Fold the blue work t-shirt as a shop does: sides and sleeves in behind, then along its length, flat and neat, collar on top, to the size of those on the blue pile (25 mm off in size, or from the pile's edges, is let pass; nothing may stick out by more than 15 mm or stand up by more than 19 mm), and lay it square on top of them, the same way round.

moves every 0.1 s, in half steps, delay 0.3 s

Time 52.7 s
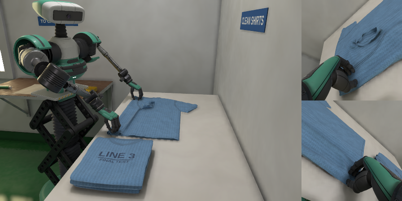C519 R450641543503600500599497483015t515531624i521561625m504562625r488556622l472557609e407552475 L475641681501600500401501517021t515472624i521435626m504436625r487435622l472432609e392535703

L500486500t500511500i500492499m501491500
L504478495499500497500t500510500i500492499m500491500
L511472489500500496500t500503500i500498500m499498500
L518468481500498494500t500497500m499501500
L526468474500498494500t500495500i500502500
L532470468499500493500i500501500m500501500
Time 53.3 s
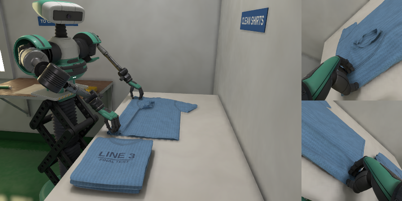C519 R450641543503600499599497483015t515531624i521561625m504562625r488556622l472557609e407552475 L476638680502600499401502517040t515482624i521427625m505427625r487428622l472427609e391533703

L536476465499500493500i500501500
L537480461499500493500
L538484459499498493500
L537486461499498493500
L537490461499500493500
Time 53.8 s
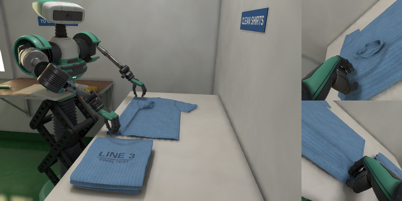C519 R450641543503600499599497483015t515531624i521561625m504562625r488556622l472557609e407552475 L484630673508600499402508516034t515478624i521429625m504429625r487428622l472426609e391537703

L534494464499500493500
L532496468499500493500
L526500474
L519504480500500496500
L512506486
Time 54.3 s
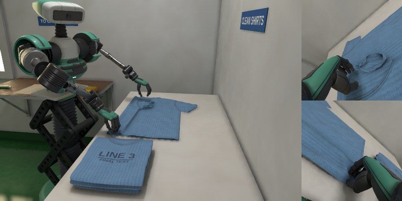C519 R450641543503600499599497483015t515531624i521561625m504562625r488556622l472557609e407552475 L493628663514599498402514515034t515478624i521429625m504429625r487428622l472426609e397545703

hold
hold
hold
hold
L501498496503508499500t500497500i500502500m500503500r500504500l501503500
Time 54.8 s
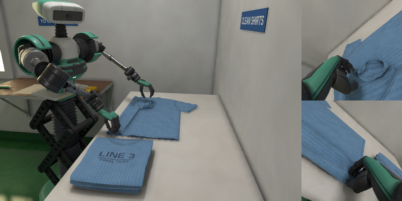C519 R450641543503600499599497483015t515531624i521561625m504562625r488556622l472557609e407552475 L497629659517599498403517515034t515478624i521429625m504429625r487428622l472426609e400548703

L503498493505518498500t500496499m500501500
L504498491507524499500t501486497i500507499m500503499
L504498491507526499500t500498500i500501500m500501500l500501500
L504500491508526497500t501491498i500505499m500503499
L504502491508528497500t499506502i500498501m500501501
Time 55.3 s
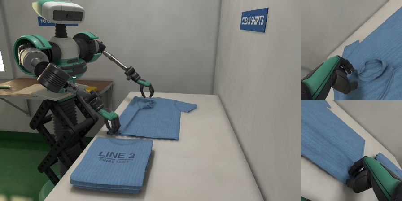C519 R450641543503600499599497483015t515531624i521561625m504562625r488556622l472557609e407552475 L498628658518598499405517525026t515472623i521432625m504431625r487432622l473429609e402545703

L503506493510528497500
L500510494509530499500
L501510496510530497500i500499500
L501512496510530497500t500501500
L501512498508530497500
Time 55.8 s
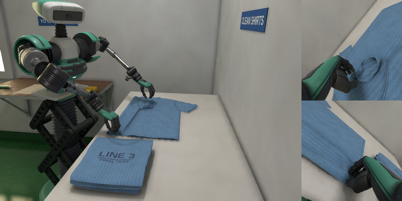C519 R450641543503600499599497483015t515531624i521561625m504562625r488556622l472557609e407552475 L499629656520598502415516550026t515473625i521432626m504432626r487432622l473429609e410538703

L498512499507530499500
L498512499510528497500
L498512499509526499500
L498510499507528499500
L496514499507528499500
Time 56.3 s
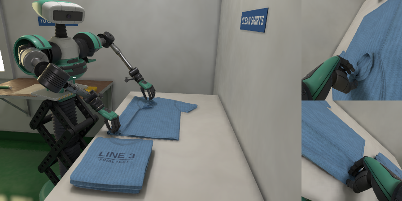C519 R450641543503600499599497483015t515531624i521561625m504562625r488556622l472557609e407552475 L499632655523597505432512572027t515474625i521432626m504432626r487432622l473429609e421529701

L498514499507520499500
L497512501503510499500
L498510499
L500510500
L502510501
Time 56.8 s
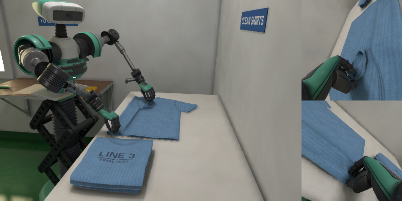C519 R450641543503600499599497483015t515531624i521561625m504562625r488556622l472557609e407552475 L499635655525597506447509585027t515474625i521432626m504432626r487432622l473429609e429526698

L499508502
L500506500
hold
hold
hold
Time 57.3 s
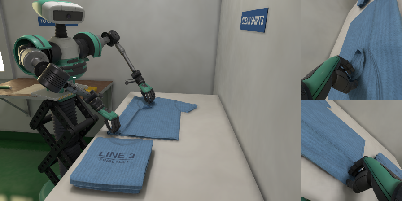C519 R450641543503600499599497483015t515531624i521560625m504562625r488556622l472557609e407552475 L499638655525597505447509585027t515474625i521432626m504432626r487432622l473429609e429528698

L500502500
L500504500
L502506501
L502506501
L502504501
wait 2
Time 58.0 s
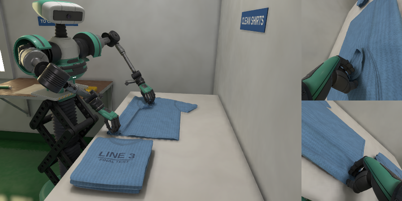C519 R450641543503600499599497483015t515531624i521561625m504562625r488556622l472557609e407552475 L499639655525597505447509585027t515474625i521432626m504432626r487432622l473429609e430529698

hold
Lt500494500i500505500m500506500r500506500l500505500
hold
Lt500494500i500506500m500506500r500506500l500505500
Lt500494500i500506500m500506500r500506500l500505500
Lt500495500i500506500m500506500r500506500l500505500
Lt500495500i500506500m500506500r500506499l500505500
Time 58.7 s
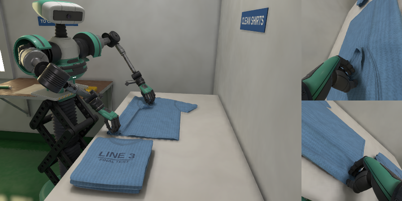C519 R450641543503600499599497483015t515531624i521561625m504562625r488556622l472557609e407552475 L500639655525597505447509585018t515470625i521436626m504437626r487437622l472434609e430530698

Lt500494500i500506500m500506500r500506499l500505500
Lt500494500i500506500m500506500r500506500l500505500
Lt500494499i500507499m500506499l500505500
Lt500493499i500507498m500507499r500505500l500505500
Li500507498r500505500l500505500
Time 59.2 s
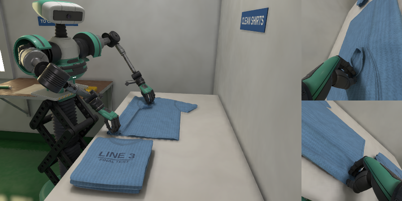C519 R450641543503600499599497483015t515531624i521561625m504562625r488556622l472557609e407552475 L500639655525597505447509585001t515462625i521445626m504446626r487446621l472441609e430530698

Lt501492497i499506498m500502499l501506500
Lt503478491i498513495m501505496
Lt505466483i497520491m501509494
Lt506463481i497522490m501510495l500501500
Lt506467482
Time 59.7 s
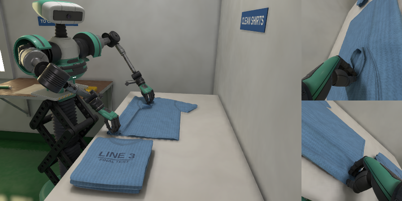C519 R450641543503600499599497483015t515531624i521561625m504562625r488556622l472557609e407552475 L500639655525597505447509585000t514460625i522448626m504452626r487453622l472450609e430529698

hold
hold
hold
L501494498503498503500
L503488499504496506500
L504482501505492509500
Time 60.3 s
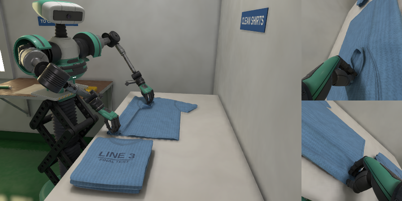C519 R450641543503600499599497483015t515531624i521561625m504562625r488556622l472557609e407552475 L499639655525597505447509585000t514453623i523449626m505452625r487453622l472451609e430529698

L508480501504492510500
L514478503506490513500
L519480501507490514500
L525482497509488514500
L527484496509488516500
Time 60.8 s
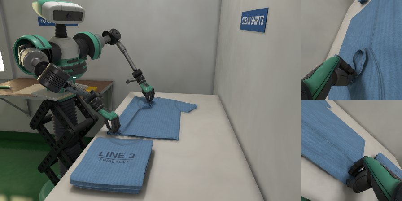C519 R450641543503600499599497483015t515531624i521561625m504562625r488556622l472557609e407552475 L501636655518598510443503582000t514453623i523449626m505452625r487453622l472451609e435522694

L531488497509488516500
L533492498507488516500
L532494500507488516500
L530496499507490514500
L528498500508490512500
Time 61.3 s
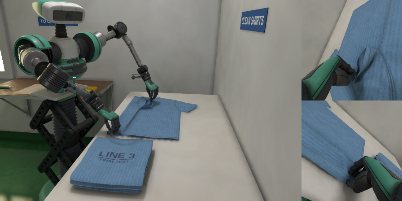C519 R450641543503600499599497483015t515531624i521561625m504562625r488556622l472557609e407552475 L507631655503598518435488575000t514453623i523449626m505452625r487453622l472451609e450510679

L524498499506490511500
L522498500505492509500
L517498500504496506500
L508500501503498503500
L502500501
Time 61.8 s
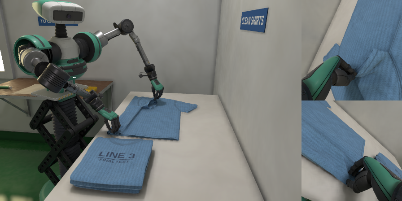C519 R450641543503600499599497483015t515531624i521561625m504562625r488556622l472557609e407552475 L514631655490597523430477568000t514453623i523449626m505452625r487453622l472451609e462507660

hold
hold
hold
L501502498499498502500e502504501
L501506496500496504500e506508496
L502508494500494506500
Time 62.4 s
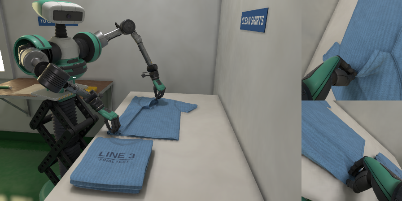C519 R450641543503600499599497483015t516531624i521561625m504562625r488556622l472557609e407552475 L516631655487596524430474566000t514453623i523449626m505452625r487453622l472451609e463507658

L502510494501492507500
L505512493501492507500
L505514493501492507500t505470483e514516480
L503514493501492509500e514518482
L502514494501490509500m500510494e512516481
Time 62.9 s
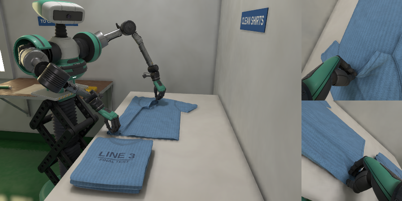C519 R450641543503600499599497483015t516531624i521561625m504562625r488556622l472557609e407552475 L516633654482595524428470563000t514452623i523450626m505452625r487453622l472451609e466509653

L501514496501492509500e511516483
L501514496501492507500e510516487
L501510496500494504500e506510491
L501510498500496504500e504510495
hold
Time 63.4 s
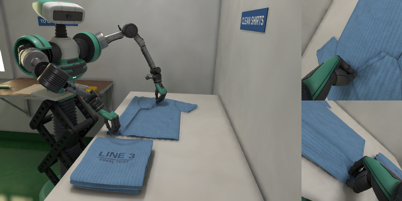C519 R450641543503600499599497483015t516531624i521560625m504562625r488556622l472557609e407552475 L517636652473593523426464557000t514451622i523451625m506451625r487453622l472451609e469513649

hold
hold
Lt505472484i496518491r500499500
L500496500t504483491i497511495m499505497r500494500l499495501
L500494500t502505499i499496499m499491500r500488500l498487501e496496509
L500494500t501520502i499488500m499484500r500485500l500482500e496496511
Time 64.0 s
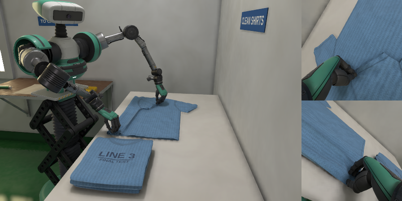C519 R450641543503600499599497483015t516531624i521560625m504562625r488556622l472557609e407552475 L517638652470593522426463555000t514451622i523451625m506451625r487453622l472451609e470515648

L499494502t501522503i501485500m500487501r500484501l500486500e496496509
L500494500500498500500t501519503i500488501m500489501r500489500l501493499e496496511
L504494495497496497500i499492500l501496499e494496515
L507494492495494491500e491496522
L512490492494492489500e485492533
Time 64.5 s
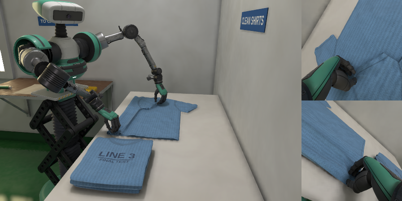C519 R450641543503600499599497483015t516531624i521560625m504562625r488556622l472557609e407552475 L517636652470593522425463555020t515471625i522436626m504436626r487434622l472433610e468514651

L513486490491490486500l500499500
L513480488490488483500
L511476489488488480500
L509472493489488478500
L507470494488486480500
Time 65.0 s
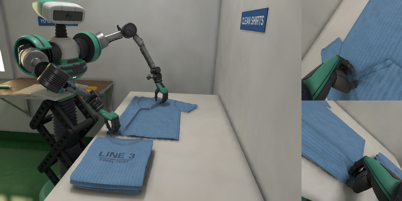C519 R450641543503600499599497483015t516531624i521560625m504562625r488556622l472557609e407552475 L520634649479597514417475551026t515474625i521433625m504433626r487432622l472430609e464512659

L504472495490486483500
L503474497491488484500
L503478499493492486500
L501484498494494489500
L500492500496496494500
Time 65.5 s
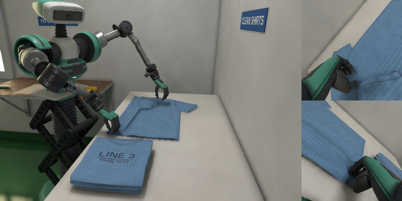C519 R450641543503600499599497483015t516531624i521560625m504562625r488556622l472557609e407552475 L522626648495600503409494542026t515474625i521433625m504433626r487432622l472430609e455511674

hold
hold
R501486498 L507498499500498500500t500502500i500498500m500497499r500498500l500498500
R505470498t499497501i501503501m500502501r500504500l500504500 L516496498l500497500
R517456496t499493501i500508501m500507501r500508500l500511500 L522496498500496500500t500502500i500498500
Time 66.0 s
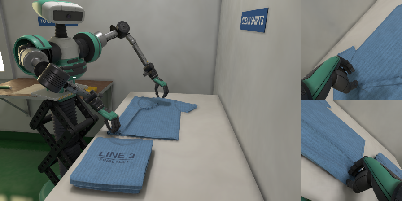C519 R450641543503600499599497483015t516531624i521560625m504562625r488556622l472557609e407552475 L523624648500600500408500539026t515474625i521433625m504433626r487432622l472430609e451512679

R528450494t500490500i500512500m500511500r500513500l500515500e500464494 L526496500502494501500
R542450491500498500500t500492500m500509500e503458497 L530496499500494500500
R556454488r500510500l501508500e506460500 L533496498500494500500
R571460485e507466503 L538496498500494500500
R580464483e510472506 L541494499500492500500
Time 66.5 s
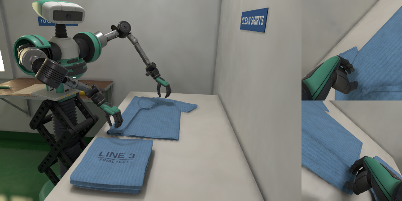C519 R455631542503600499599497484034t515522624i521571625m504572625r488567622l472571610e407544473 L528623647500600500406500535031t515476625i521430625m504430625r487430622l472428609e455512674

R587470481e514476512 L544492498500492500500
R592478479e520484519 L544494498500492500500
R597482478500498500500e520488519 L546492497501492498500
R597486478e525496525 L546496499503490499500
R599488479e529498531 L546492497500490500500
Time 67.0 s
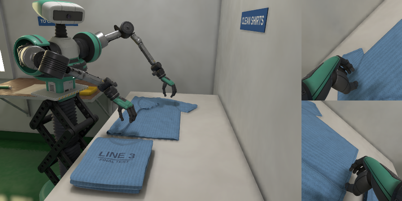C519 R477622538502600499599498484037t515520624i521573625m504573625r488573622l473575610e410537476 L539622647499600500404500529031t515476625i521430625m504430625r487430622l472428609e461512666

R597492478e531502536 L546492499500492500500
R592496479e530508538 L543494500500492500500
R587496481e529512540 L541494499501492498500
R582500483500500500500e529518542 L539494499501492498500
R576504483e526524543 L537494500501494498500
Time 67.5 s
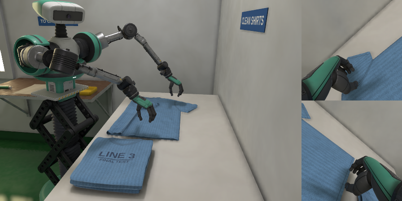C519 R502619532502600500599498485037t515520624i521573625m504573625r488573622l473575610e418537485 L551620646499600500402499522031t515476625i521430625m504430625r487430622l472428609e467515654

R569504484e523522544 L533494498502494501500
R559502487501500498500e522520543 L529496499e511518478
R549504490 L522498498500496500500
R539504490 L517496500
R521502496 L509498499501498498500
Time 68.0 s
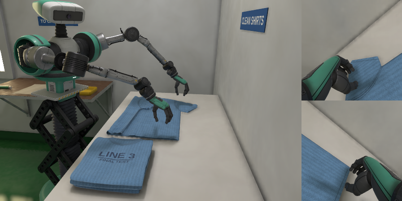C519 R522619529502600500599498485037t515520624i521573625m504573625r488573622l473575610e425542496 L560619646499600501401499517031t515476625i521430625m504430625r487430622l472428609e471519646

hold
hold
hold
hold
hold
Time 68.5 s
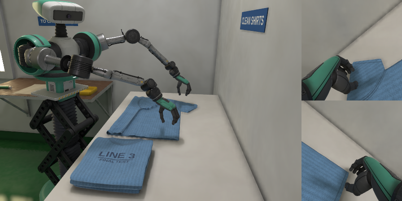C519 R527620528502600500599498485037t515520624i521573625m504573625r488573622l473575610e426545501 L563619646500600500401500515031t515476625i521430625m504430625r487430622l472428609e472521645

B505503500
B512507500
B517511500
B516510500
L506504502
hold
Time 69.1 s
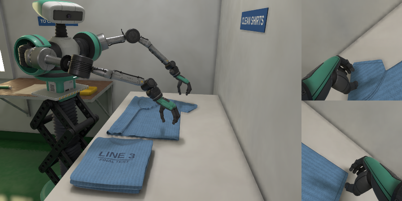C519 R530619528503600500599497485037t515520624i521573625m504573625r488573622l473575610e431545502 L565618646501600501401501515031t515476625i521430625m504430625r487430622l472428609e477521646

hold
hold
hold
hold
R506504500
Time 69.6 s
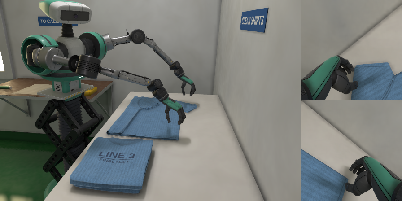C519 R534619528502600500599498485037t515520624i521573625m504573625r488573622l473575610e433545502 L569618647500600501401500515031t515476625i521430625m504430625r487430622l472428609e479521646

hold
hold
hold
hold
R502506501e499520497 L502506501
